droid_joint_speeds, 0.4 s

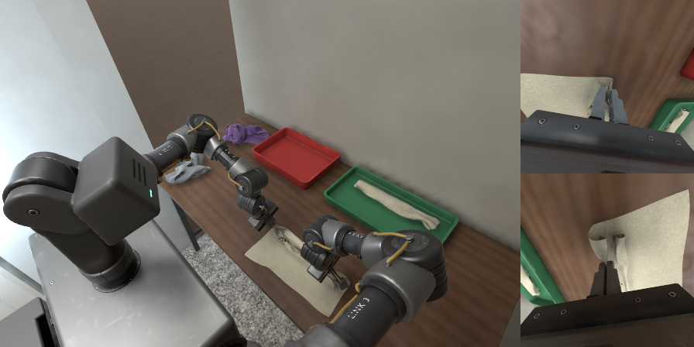R joints 85 8 -119 101 -62 -32 91, 512 -82 875, 36 0 -93, -93 -1 -36, 2. L joints 83 26 -117 110 -60 -37 80, 506 190 875, 36 1 -93, 93 1 36, 8. Torso joints 825. Base. Camera 98 -310 1755, 44 58 -68, 73 -67 -9

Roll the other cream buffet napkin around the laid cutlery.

[-0.05, -0.08, -0.11, 0.22, -0.12, -0.38, 0.36, 0.99, -0.06, -0.02, -0.10, 0.20, -0.03, -0.37, 0.22, 0.95, 0.000, 0.000, 0.000, 0.000]
